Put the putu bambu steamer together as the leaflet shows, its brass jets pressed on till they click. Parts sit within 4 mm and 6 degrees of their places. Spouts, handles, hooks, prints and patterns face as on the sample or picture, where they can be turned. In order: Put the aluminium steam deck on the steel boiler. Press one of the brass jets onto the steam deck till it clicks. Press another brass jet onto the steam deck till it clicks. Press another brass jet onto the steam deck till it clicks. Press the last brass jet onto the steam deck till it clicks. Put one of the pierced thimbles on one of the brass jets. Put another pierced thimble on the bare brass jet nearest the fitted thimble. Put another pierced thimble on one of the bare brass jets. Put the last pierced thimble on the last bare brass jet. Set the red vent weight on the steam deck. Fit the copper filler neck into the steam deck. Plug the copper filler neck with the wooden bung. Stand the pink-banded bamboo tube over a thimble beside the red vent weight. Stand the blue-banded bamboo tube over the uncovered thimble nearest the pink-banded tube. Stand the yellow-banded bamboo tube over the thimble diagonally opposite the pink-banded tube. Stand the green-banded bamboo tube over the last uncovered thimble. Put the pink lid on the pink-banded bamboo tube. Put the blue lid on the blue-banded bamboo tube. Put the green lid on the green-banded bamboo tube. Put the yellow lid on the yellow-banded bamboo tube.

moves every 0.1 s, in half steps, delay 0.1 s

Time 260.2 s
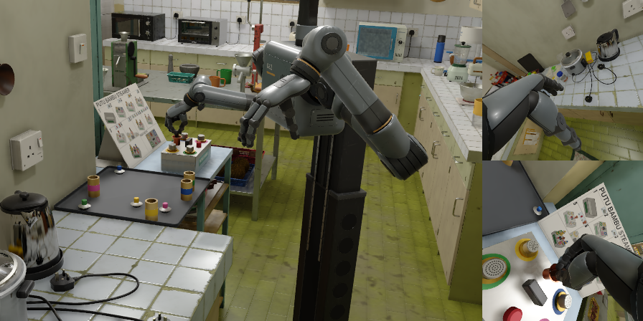C519 R443660795501596527400503495003t516536622i524552623m506559624r486543556e552623766 L516583530500600500593500537096t517513622i529394623m506393625r482393621e597599556

hold
R501520503
R501526503
R502530501
R501534503
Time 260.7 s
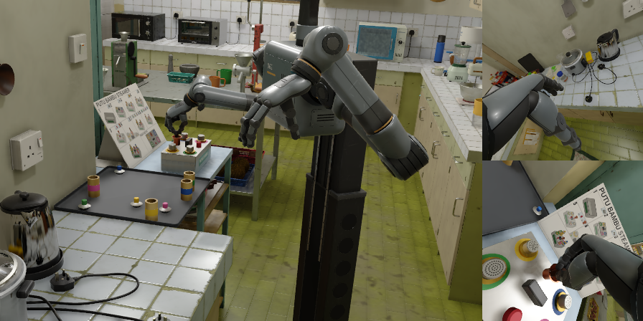C519 R443661795501596527400502495003t516536622i524552623m506559624r486543556e552623766 L516583529500600500593500537096t517513622i529394623m506393625r482393621e597599556

hold
hold
R502526505
R502518505
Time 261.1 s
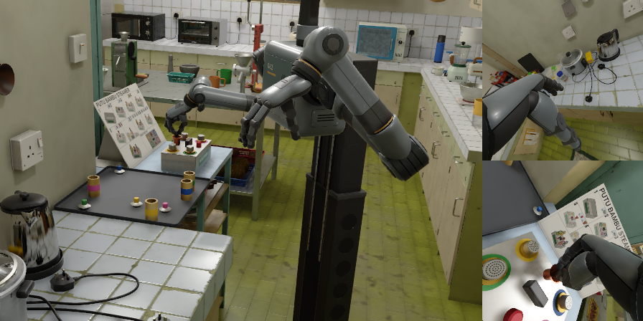C519 R443661794500596528400502495002t516536622i524551623m506559624r486543556e552623765 L516583529500600500593500537096t517513622i529394623m506393625r482393621e597599556

R502512505
R502508505
R502506505
hold
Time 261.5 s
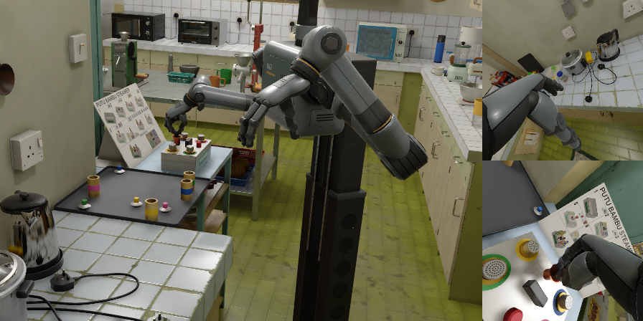C519 R443661795501596527400503495002t516536622i524552623m506559624r486543556e552623766 L516583530500600500593500537096t517513622i529394623m506393625r482393621e597599556

hold
R503520503
R503530503
R503538503
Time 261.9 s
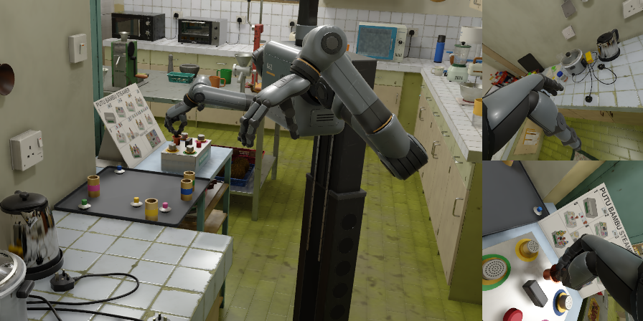C519 R443661795501596527400502495002t516536622i524552623m506559624r486543556e552623766 L516583529500600500593500537096t517513622i529394623m506393625r482393621e597599556

R502542505
hold
hold
R501520507
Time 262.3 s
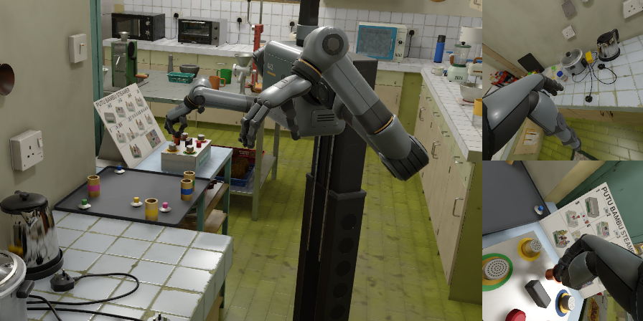C519 R443663794500596528400502495000t517538622i524547621m506560624r486543556e552624765 L516583529500600500593500537096t517513622i529394623m506393625r482393621e597599556

R503508508
R501500507
R501494507
R503494503
